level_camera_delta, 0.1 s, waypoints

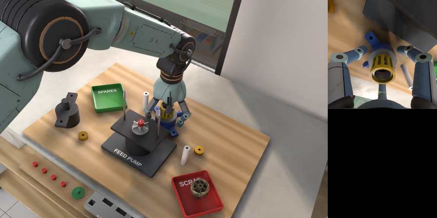R 65 648 614, 1 100 0, -84 0 54, 77, tips 0 -47 147, 40 23 146, -40 23 147. Camera 689, 6 71 70, 100 -9 0

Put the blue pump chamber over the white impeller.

R500500500500501500501t500500500i500500500m500500500
